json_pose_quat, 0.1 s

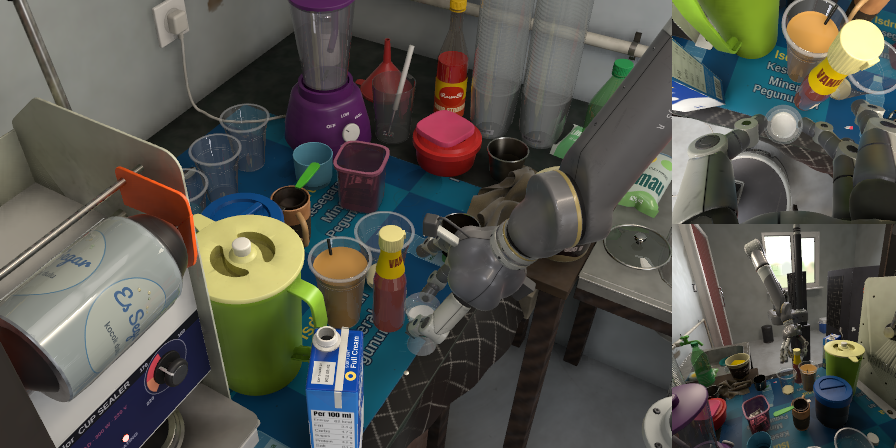R 89 502 113, -10 54 -84, 98 22 3, 41, tips 0 -34 175, 30 96 176, 0 30 177, -30 96 176. Camera -545 220 900, 61 41 -67, 54 -84 -3
{"arm": {"position": [0.089, 0.502, 0.113], "rotation": [0.215, -0.596, -0.750, -0.190], "gripper": 0.041, "thumb": [0.000, -0.034, 0.175], "index": [0.030, 0.096, 0.176], "middle": [0.000, 0.030, 0.177], "ring": [-0.030, 0.096, 0.176]}}

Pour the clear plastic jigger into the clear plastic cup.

{"arm": {"position": [0.108, 0.503, 0.137], "rotation": [0.204, -0.536, -0.802, -0.170], "gripper": 0.026, "thumb": [0.000, -0.026, 0.174], "index": [0.030, 0.094, 0.177], "middle": [0.000, 0.018, 0.174], "ring": [-0.030, 0.094, 0.177]}}
